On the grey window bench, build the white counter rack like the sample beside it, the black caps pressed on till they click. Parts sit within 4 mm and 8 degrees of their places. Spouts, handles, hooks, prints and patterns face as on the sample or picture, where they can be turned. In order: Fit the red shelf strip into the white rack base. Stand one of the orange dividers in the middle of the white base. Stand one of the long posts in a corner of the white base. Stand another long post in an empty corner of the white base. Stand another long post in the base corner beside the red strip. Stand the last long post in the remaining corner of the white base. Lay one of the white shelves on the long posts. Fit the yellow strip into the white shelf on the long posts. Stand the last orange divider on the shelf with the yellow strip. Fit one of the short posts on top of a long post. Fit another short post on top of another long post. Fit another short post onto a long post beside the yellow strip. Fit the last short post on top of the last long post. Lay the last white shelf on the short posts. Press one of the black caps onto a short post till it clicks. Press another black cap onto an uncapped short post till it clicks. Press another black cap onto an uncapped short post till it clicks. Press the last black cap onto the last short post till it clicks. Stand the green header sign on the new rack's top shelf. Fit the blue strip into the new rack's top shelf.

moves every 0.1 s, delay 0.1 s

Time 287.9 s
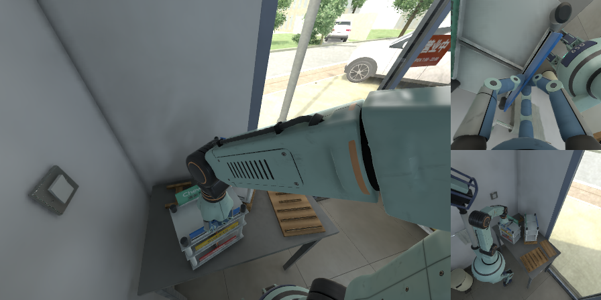C540 R497615298502600497550497414000t500491645i504504645m495504644e551509251

R500505501
R500505500
R500505499
R500505500
R500504500
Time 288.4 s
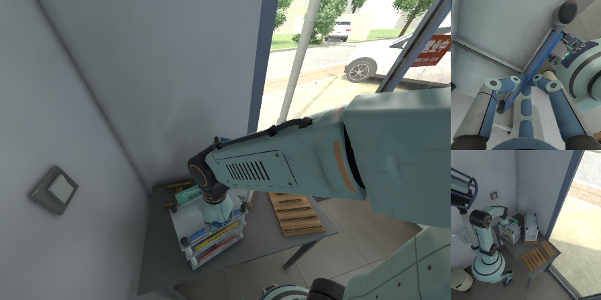C540 R497618299502600497551496414000t500491645i504504645m495504644e550509252

R500503500
R500502500
hold
hold
Rt500526482i470482470m530482472
Rt500505498i494496497m506496497
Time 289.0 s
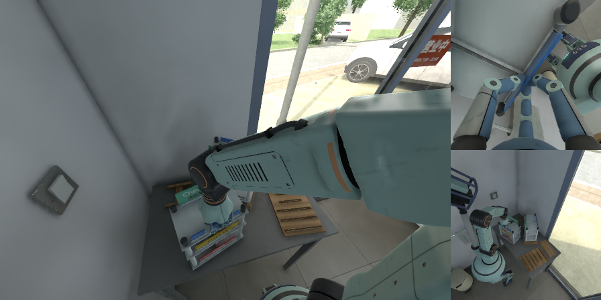C540 R497619299502600497551496414000t500491645i504504645m495504644e550509253

R500500500t500498500i501501500m499501500
Rt500496500i503502500m497502500
Rt500494500i507504500m495503500
Rt500493500i508503500m494503501
Ri507503501m494502502
